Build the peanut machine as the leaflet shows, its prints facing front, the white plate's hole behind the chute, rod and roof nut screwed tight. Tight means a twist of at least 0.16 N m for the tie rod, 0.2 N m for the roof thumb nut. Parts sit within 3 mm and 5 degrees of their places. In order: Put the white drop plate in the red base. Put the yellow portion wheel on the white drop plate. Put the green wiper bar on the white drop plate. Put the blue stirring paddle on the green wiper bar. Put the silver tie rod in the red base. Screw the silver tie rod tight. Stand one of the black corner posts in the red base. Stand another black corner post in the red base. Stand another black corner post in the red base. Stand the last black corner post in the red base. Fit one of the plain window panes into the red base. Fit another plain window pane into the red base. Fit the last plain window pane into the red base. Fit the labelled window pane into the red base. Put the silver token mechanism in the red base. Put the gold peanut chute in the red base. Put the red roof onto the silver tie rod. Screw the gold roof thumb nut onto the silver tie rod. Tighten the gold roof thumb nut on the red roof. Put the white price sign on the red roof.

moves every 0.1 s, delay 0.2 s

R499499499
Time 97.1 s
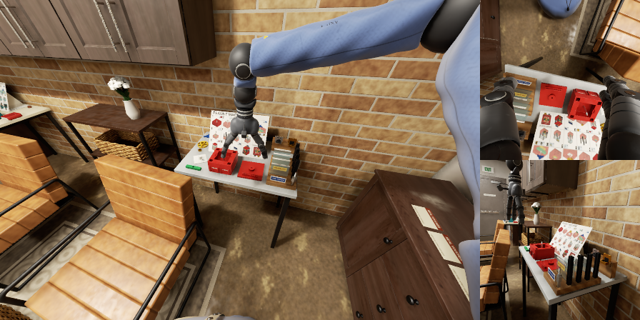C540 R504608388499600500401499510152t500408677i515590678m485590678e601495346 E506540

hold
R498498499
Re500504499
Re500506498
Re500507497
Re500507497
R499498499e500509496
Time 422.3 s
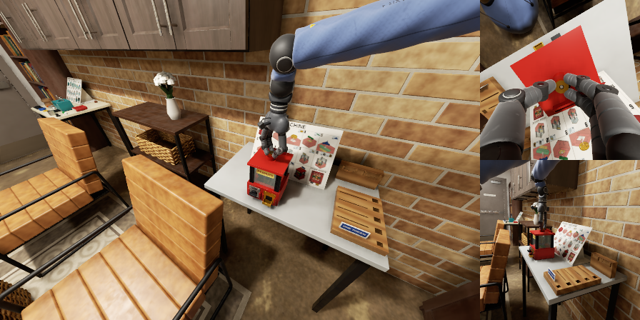C536 R532594391498600503452497587014t500481676i515516678m485519678e615480332 E504537

R500501502499506500500
R499501502499505500500
R499501502500504499500
R500502502500503499500
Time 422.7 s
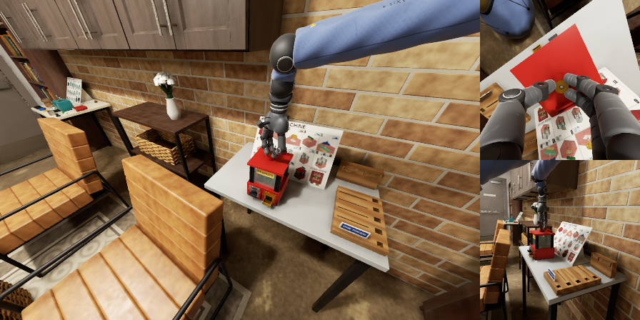C536 R532594391498600502460497592014t500481676i515516678m485519678e616481333 E504537

hold
R500501502500502500500
hold
hold
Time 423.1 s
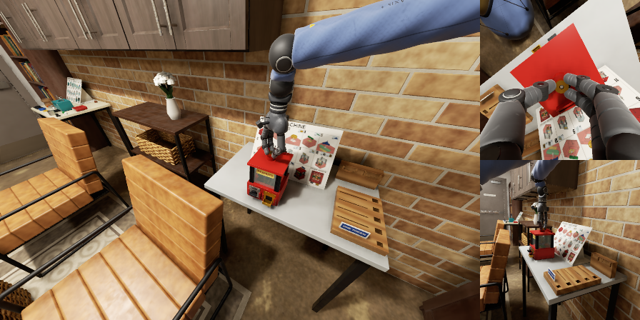C536 R532594391499600503462497592014t500481676i515516678m485519678e616481333 E504537

R500501502500508500500
R499501501500514500500
R499501502499515499500e520502488
R499501502499515499500t500519492i500491497m500478490
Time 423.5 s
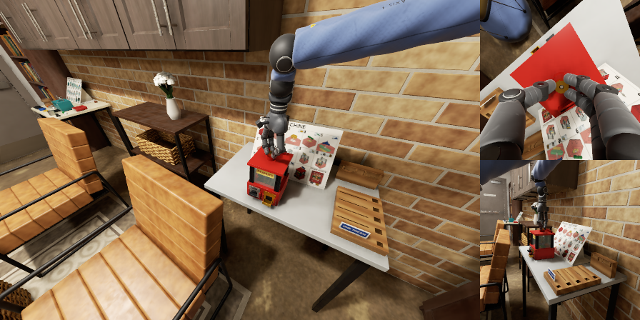C536 R532594391499600503471496596014t500481676i515516678m485519678e616482333 E504537

R499501502500513500500
R500501502500511500500
R500501502500508500500
R500502502500506500500
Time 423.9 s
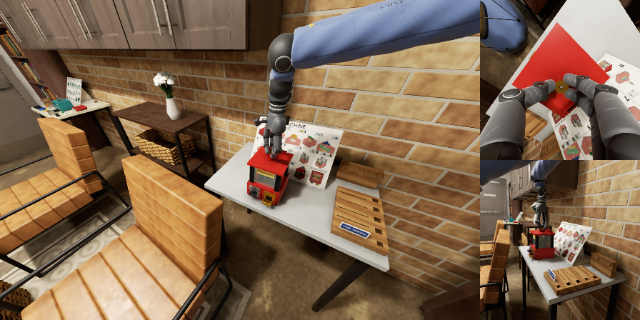C536 R532593391499600503489497599014t500481676i515515678m485519678e616482334 E504537

R500501502500504499500
R500501502500503499500
hold
R500501502500502500500i500494498m500478490
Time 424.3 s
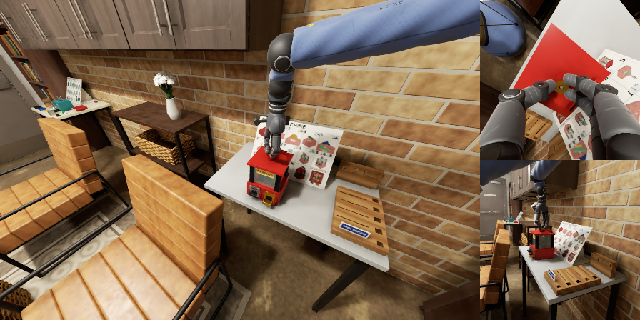C536 R532593391500600503495497600013t500481676i515515678m485519677e615482334 E504537

hold
hold
Rt500514494i500496498m500483493
Rt500505498i500498499m500494498
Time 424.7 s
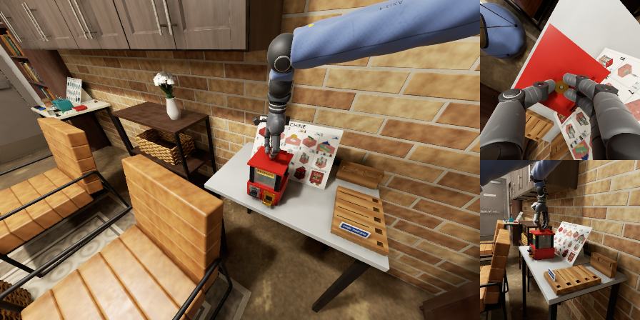C536 R532593391499600503497497600013t500481676i515515678m485519677e616483334 E504537

Rt500499500i500501500m500501500
Rt500498500i500502500m500502500
Rt500497500i500503500m500503500
R500502501t500497500i500504500m500504500
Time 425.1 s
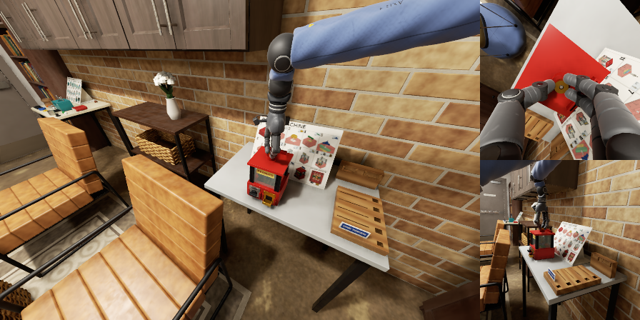C536 R532593391500600503497497600017t500479676i515516678m485521678e616483334 E504537

Rt500494500i500510500m500505500
R500502501499497500500t500496500i500510500m500503500
R500502502499482500500e521497484
R499501502500466500500i500502500
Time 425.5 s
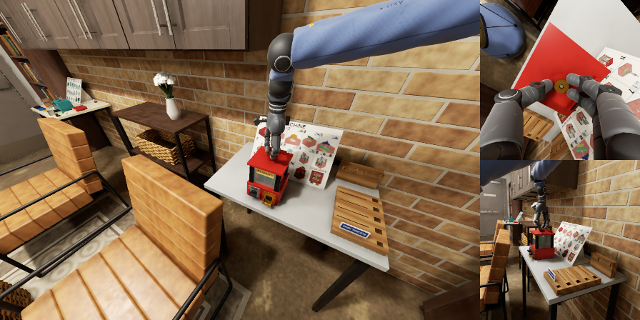C536 R532594391499600503491497600030t500473676i515526678m485526678e615483334 E504537

R499500501500458500500i500499500e522494482
R500501501500457500500
R500502503500458500500e521495482
R500502503500458500500
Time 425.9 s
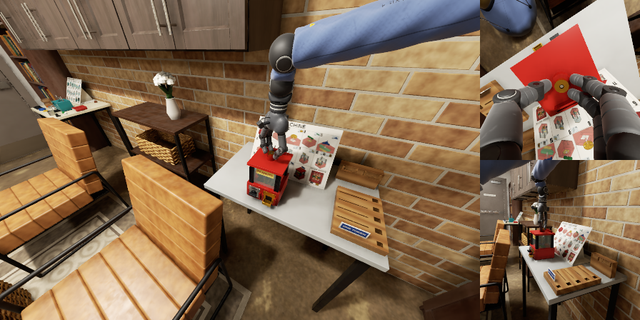C536 R532594391498600502435497576031t500473676i515526678m485526678e615480332 E504537

R500501503500457500500e519494483
R500501503500460500500
R500502503499476500500
hold
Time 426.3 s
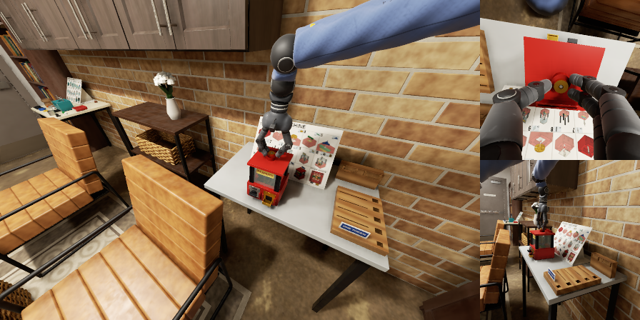C536 R532594391497600501403497525030t500473676i515526678m485526678e613476330 E504537

R499502502500499500500
hold
Rt500504500i500497500m500496500
R500501501t500511500i500489500m500489500
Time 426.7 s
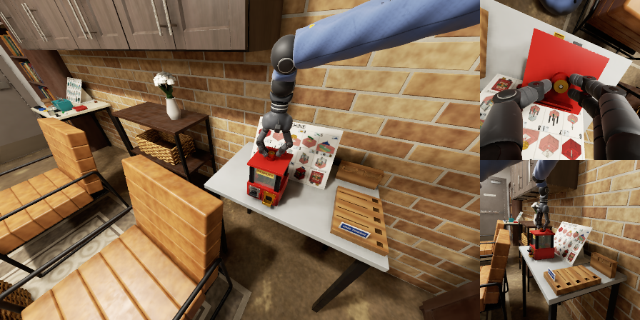C536 R532594391497600501403497522030t500473676i515526678m485526678e613476330 E504537

Rt500505500i500496500m500497500
R500501502t500506498i500495499m500496499
Rt500513494i500490496m500489496
Rt500521490i500483493m500482493
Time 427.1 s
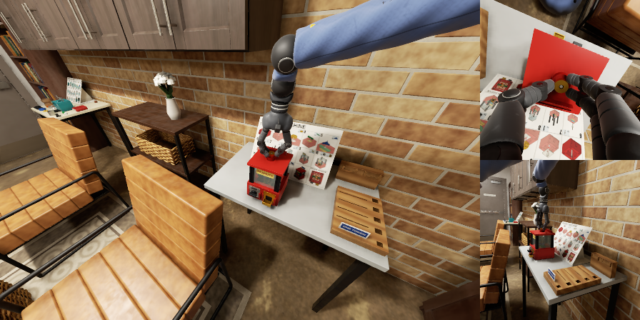C536 R533594391497600501403497523019t500480676i515521678m485522678e613476330 E504537

Rt500522489i500481492m500480492
hold
R499501502500503499500
R499501501500516499500e521502487
R499501501500529499500
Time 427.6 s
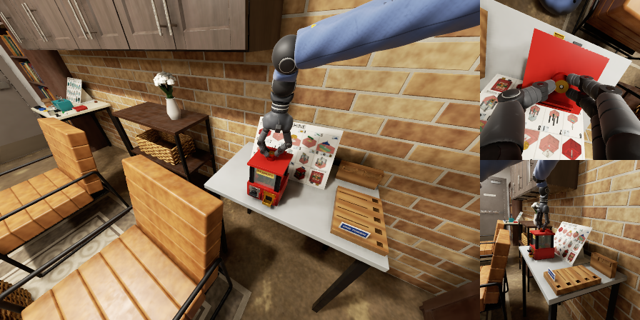C536 R533594391496600501403496523018t500481675i515521678m485522678e614477330 E504537

R499501502499530499500
R500501503499526499500e521504490
R501501504500520498500
R500501504500516498500t500522491i500489496m500476491
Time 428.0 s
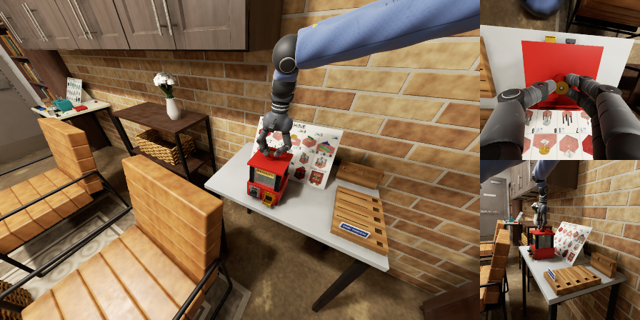C536 R533594391496600501420496560014t500482675i515514675m485524679e616479332 E504537

R500501504500512499500
R500501504500509499500
R501501504500506499500
R500501504500505500500
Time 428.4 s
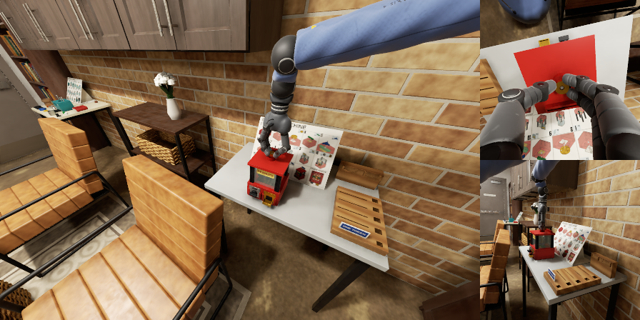C536 R533594391497600502431496572014t500482675i515513675m485524679e616480332 E504537

hold
R501501505499502499500
R501501505499502499500
hold
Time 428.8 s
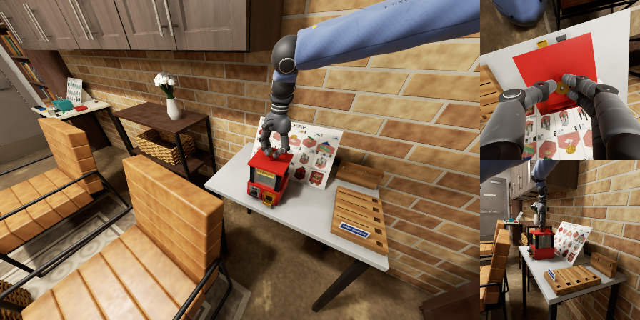C536 R533594391498600502435497576013t500482675i515513675m485524679e616480333 E504537

R501501505500502500500t500522489i500492497m500476490
hold
hold
R501501503t500517493i500494498m500481493
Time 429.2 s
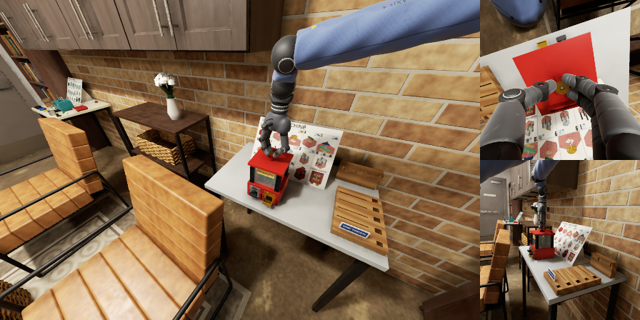C536 R533594391497600502436497577013t500482675i515512675m485524679e617480333 E504537

R500501502t500506498i500498499m500493498
Rt500499500i500501500m500501500
Rt500498500i500502500m500502500
Rt500497500i500503500m500504500
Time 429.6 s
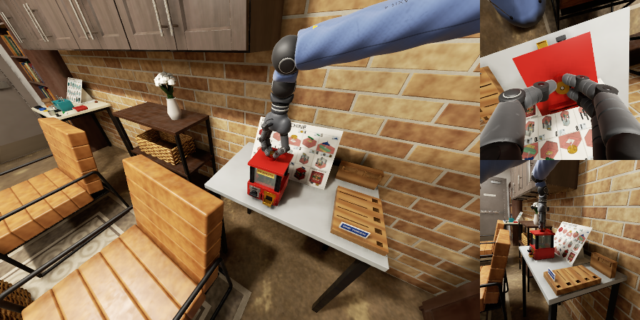C536 R533594391497600502436496577015t500482676i515514676m485524679e617480332 E504537

R500499503t500496500i500504500m500505500
R501489502500500499500t500494500i500511501m500502499
R502479500500498499500t500494501i500513502m500499499e521488476
R507480493500491500500i500510502e528488470
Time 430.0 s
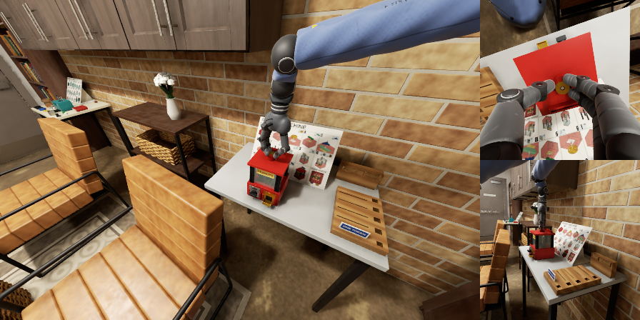C536 R533593390498600502437497577022t500478676i515517676m485529679e616479331 E504537

R513488486500484500500i500504502e536493467
R517495483500482500500i500500501
R519499483500481500500t500499500i500499500
R520503484499481500500
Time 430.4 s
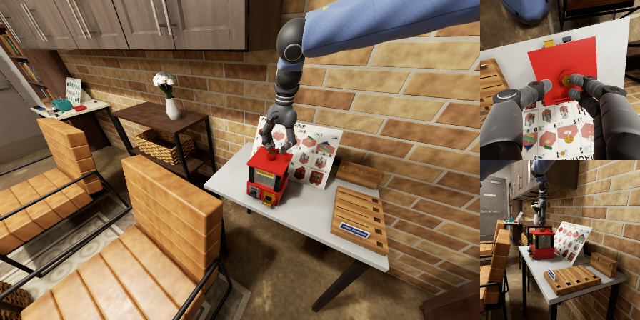C536 R538585385497600503422496563032t500473676i515527678m485527678e621474323 E504537

R520507483499482500500
R521510483499482500500e544508466
R522511482500481500500e544509465
R522513481500481500500e545513465
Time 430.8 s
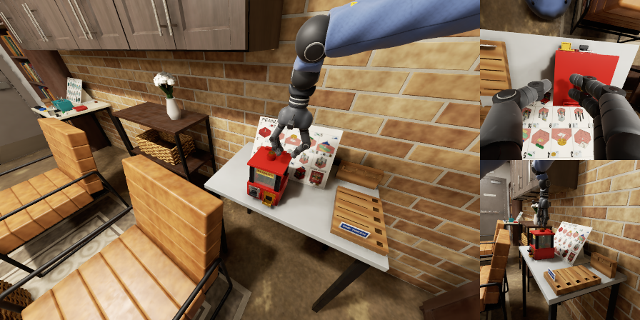C536 R548587377496600502408496538032t500472676i515527678m485527678e631475316 E504537

R522515481499482500500e545516466
R523516481499482500500e544517465
R523516482500482500500e544518464
R523517481500482500500e544521464
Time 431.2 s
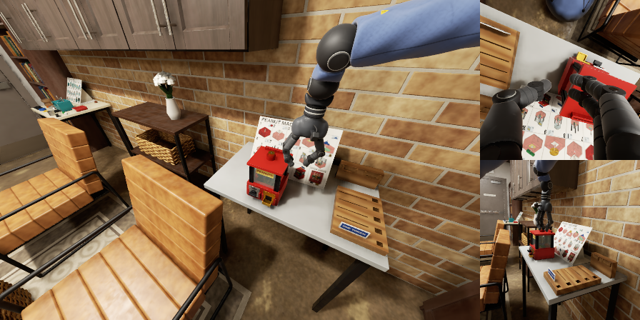C536 R558593367495600501401495510032t500472676i515527678m485527678e641478308 E504537

R524519481499481500500e543523464
R524519481499481500500e542524463
R524519481499482500500e542525461
R524519481499482500500e542526460
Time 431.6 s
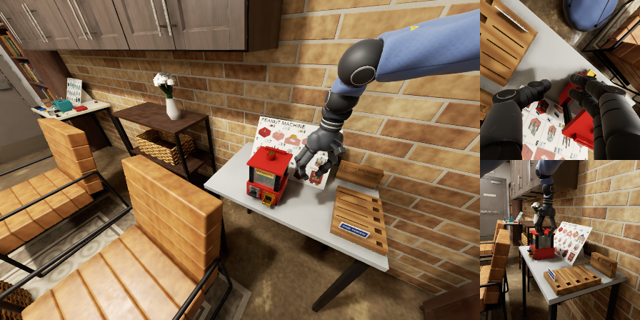C536 R567600360494600499401494485032t500472676i515527678m485527678e652484300 E504537

R524519481499482500500e540528460
R524518481500481500500e539529459
R524518481500481500500e538531458
R524518481499482500500e537532458
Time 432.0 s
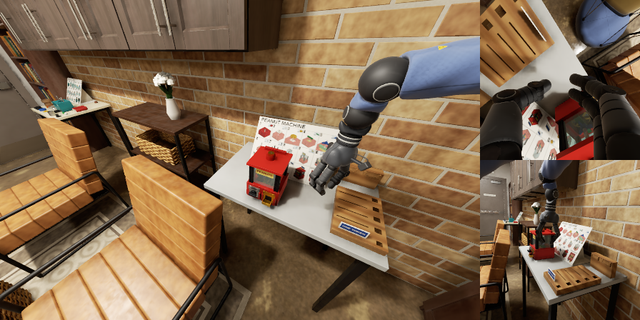C536 R578608350494600497410493458032t500472676i515527678m485527678e662491291 E504537

R524519481499482500500e536534457
R523519481499482500500e535535456
R523518481500482499500e533537456
R523517482500482499500e532537455
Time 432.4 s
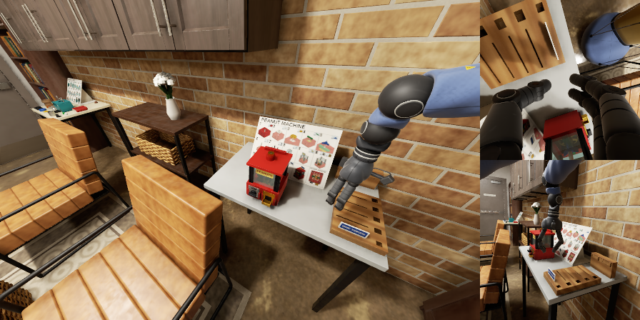C536 R589616341494600495426492434032t500472676i515527678m485527678e670499282 E504537

R521516484499483500500e530537455
R517514487499487499500
R511510491500491499500
R505505497
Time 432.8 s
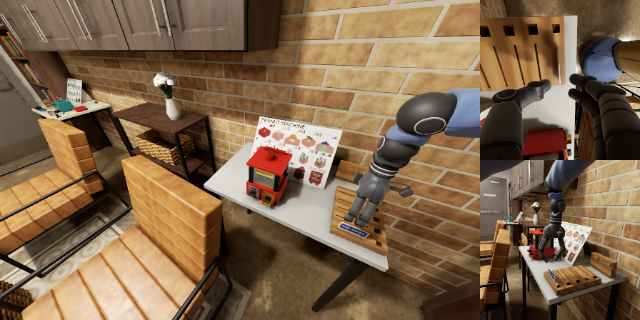C536 R600623333495600494445492417032t500472676i515527678m485527678e677507273 E504537

R501502501499499499500
hold
hold
hold
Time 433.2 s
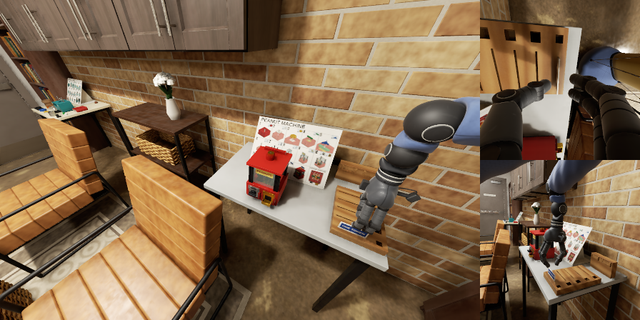C536 R602625331496600493451492413032t500472676i515527678m485527678e678508272 E504537

hold
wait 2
R500500503
hold
R499500502
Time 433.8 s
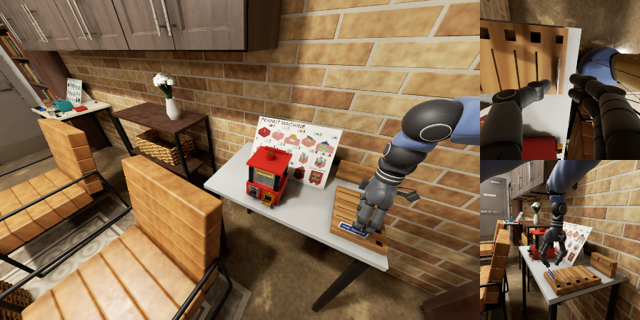C536 R602625331496600493451492413032t500472676i515527678m485527678e678508273 E504537

hold
hold
R499510502501500500500t500505500i500495500m500494500
R500519502501500501500e521538473
R501522502i500495500m500495500e522545475
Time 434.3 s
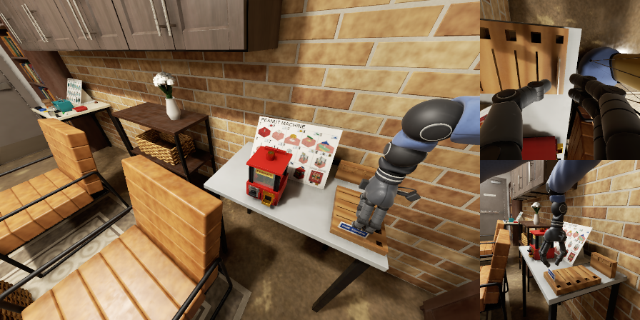C536 R602626331496600493451492413030t500473676i515526678m485526678e678509273 E504537

R501520503t500502499m500497499
R500517502t500506498i500495498m500495498
R499513502t500501500i500499500m500498500
R498508501t500503499i500497499m500497499
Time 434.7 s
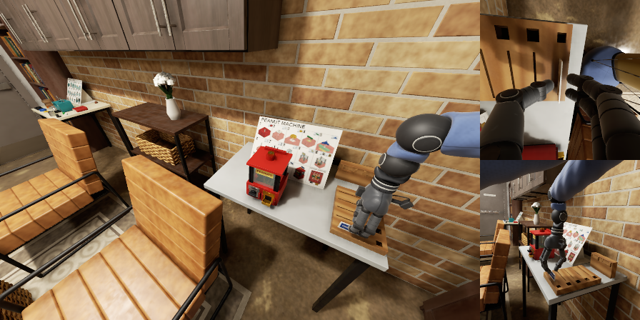C536 R602635331495600493451492413017t500480675i515519677m485519677e680516274 E504537

Rt500498501i500501501m500502501
Rt500498501
hold
Rt500502500i500497500m500496500
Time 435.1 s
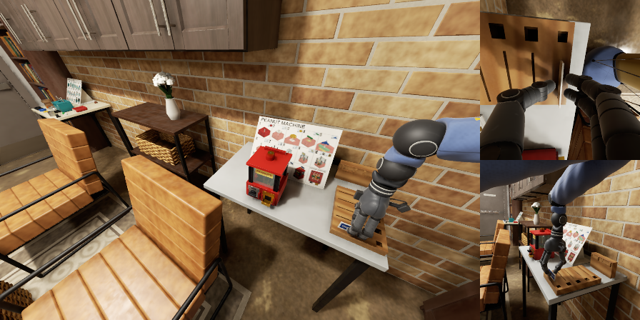C536 R602637331495600494451492413018t500479676i515520678m485520678e680517275 E504537

Rt500504500i500495500m500495500
Rm500495500
Rt500504500i500495500m500495500
Rt500504500i500495500m500495500
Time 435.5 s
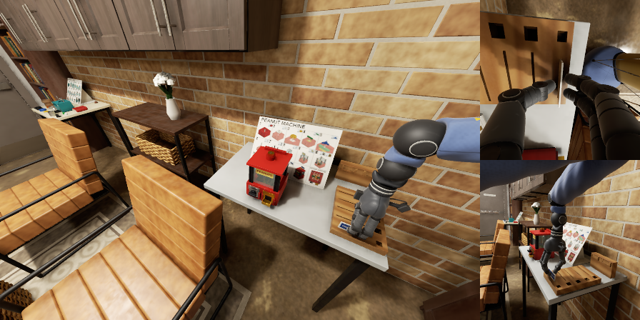C536 R602637331495600494451492413011t500482676i515515678m485515678e680517275 E504537

Rt500504500i500495500m500495500
Rt500504500i500495500m500495500
Rt500504500i500495500m500495500
Rt500499500i500499500m500499500
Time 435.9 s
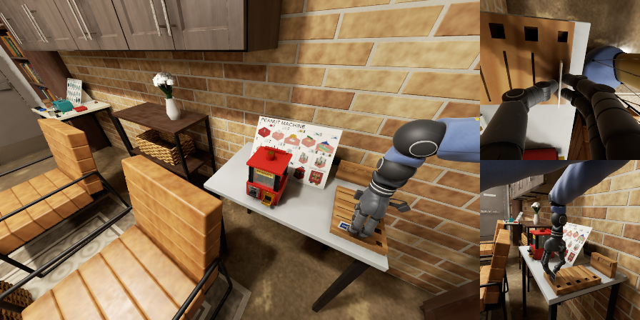C536 R602637331495600494451492413001t500486676i515510678m485510678e680517275 E504537

Rt500504498i500497498m500496498
Rt500510495i500493496m500493496
Rt500514493i500490495m500490495
Rt500513494
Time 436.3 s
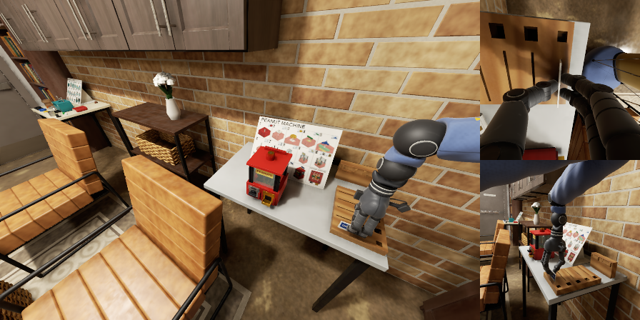C536 R602637331495600494451492413000t500487676i515509677m485508678e680517275 E504537

hold
R499499502
R499490502
R498481503
R495477506
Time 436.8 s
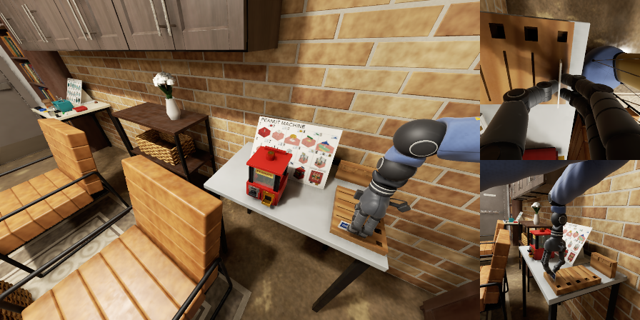C536 R602633331495600494451492413000t500488675i515508677m485508677e680517274 E504537

R491476511e507502480
R484474520e500493492
R478472528e495488502
R475470533e493486505
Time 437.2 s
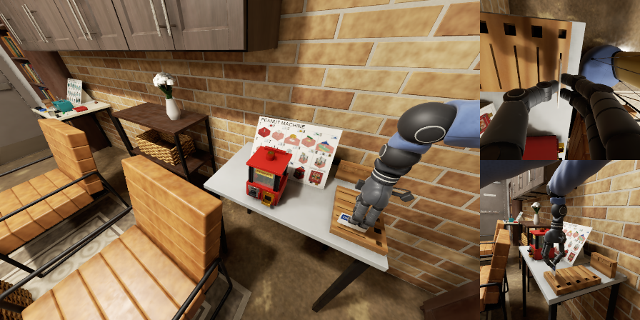C536 R598624336495600494451492413000t500488675i515508677m485508677e676509277 E504537

R474469534e492486504
R474469533e492487503
R474468533e492487503
R473469533e491487504
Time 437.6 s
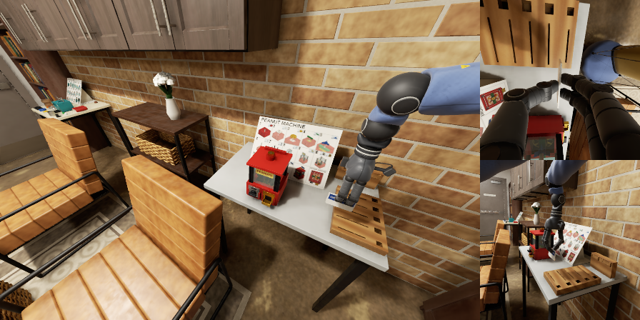C536 R587609349495600493451492413000t500488675i515508677m485508677e665495289 E504537

R473471534e489488505
R472472535500499500500
R472473535
R471474536500500500500
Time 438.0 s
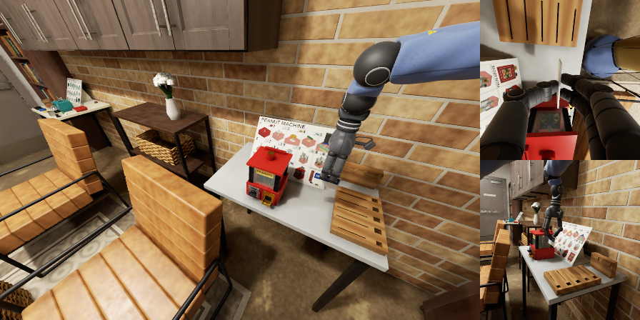C536 R574594365496600493452492413000t500488675i515508677m485508677e652484301 E504537

R471477537e486490507
R469480538e485490508
R468482538e484492510
R467485539500500500500
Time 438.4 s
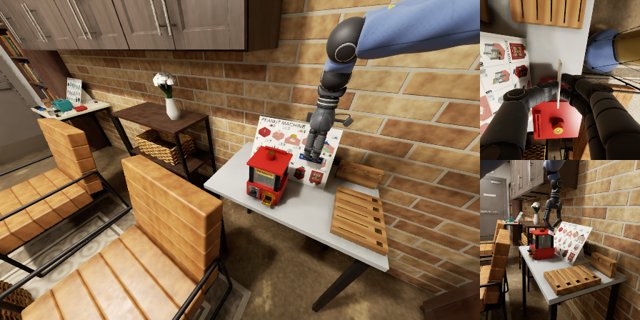C536 R563585378496600493451491413000t500488675i515508677m485508677e636476312 E504537

R467489539
R467492538
R468494537
R473498531e489500508
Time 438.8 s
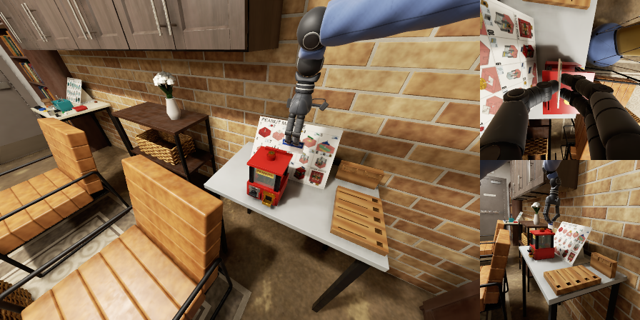C536 R548579395496600492452491413000t500488675i515508677m485508677e619473324 E504537

R479502525e496501503
R488509514
R496514505
R500511502
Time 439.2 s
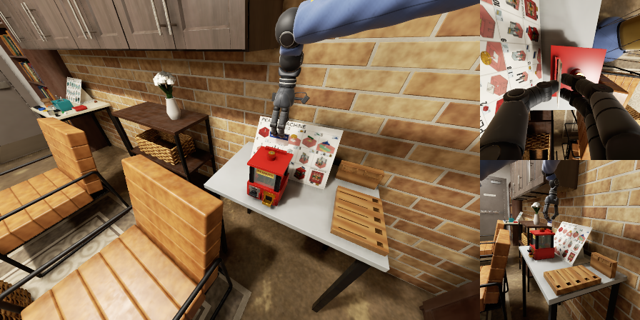C536 R540579405496600492451491413000t500488675i515508677m485508677e608473331 E504537

R500505502
hold
hold
hold
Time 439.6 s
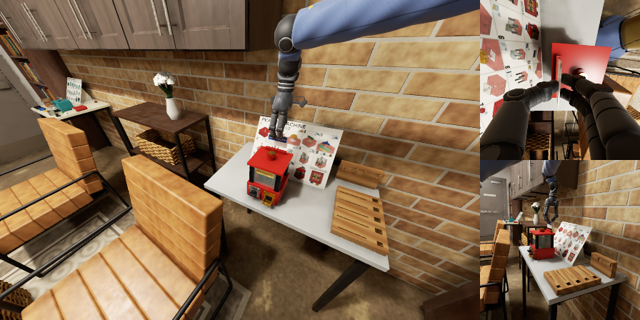C536 R539581405495600493451491413000t500488675i515508677m485508677e608475332 E504537

hold
hold
hold
hold
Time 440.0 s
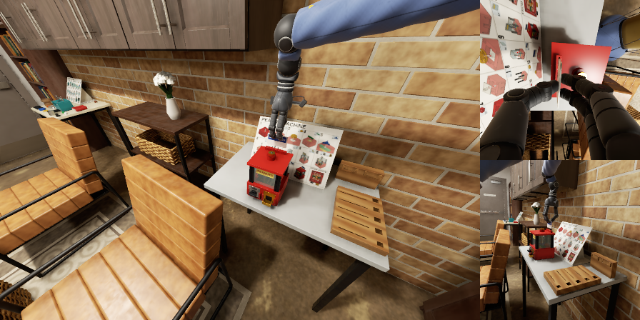C536 R539581404496600493451492413000t500488675i515508677m485508677e608475332 E504537

hold
R500502502
R500503502
hold
hold
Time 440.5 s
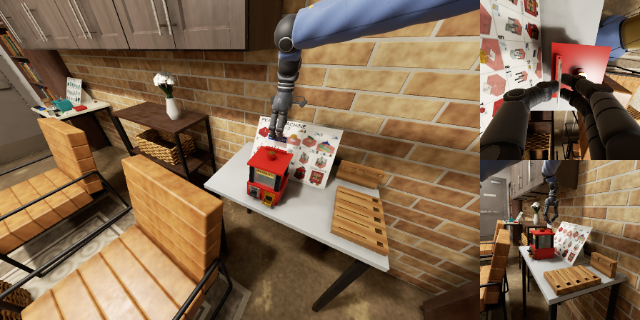C536 R539581405495600493451491413000t500488675i515508677m485508677e608475332 E504537

hold
R499503501
R499504500
R500505500501500500500
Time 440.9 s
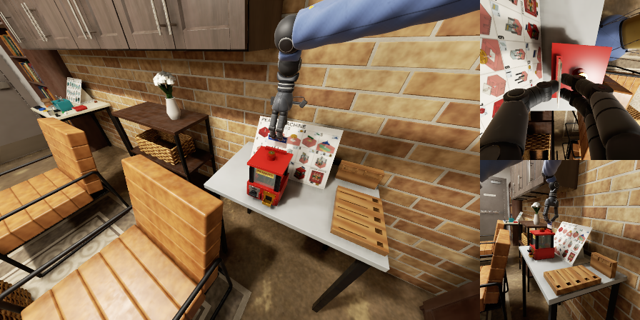C536 R539582404496600493451491413000t500488675i515508677m485508677e608475332 E504537

R500505501
R500505501
R499505502
R499504502
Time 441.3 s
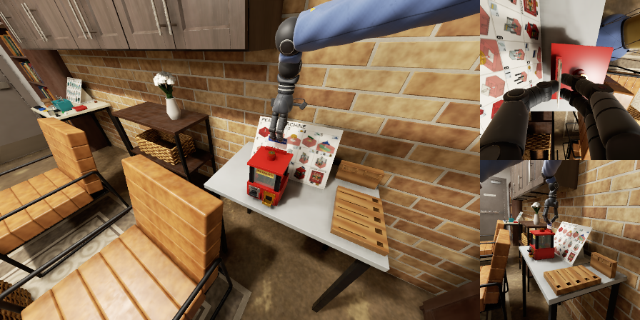C536 R540584404495600494451492413000t500488675i515508677m485508677e610476332 E504537

hold
hold
hold
hold
hold
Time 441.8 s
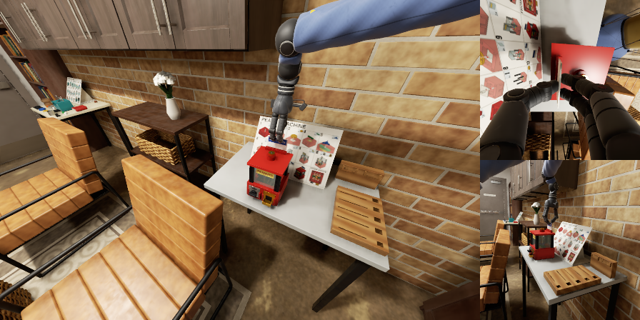C536 R539584404495600494451492413000t500488675i515508677m485508677e610476332 E504537

hold
R499501502
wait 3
R498503501500499500500
R498505501
R499505502
R499505502
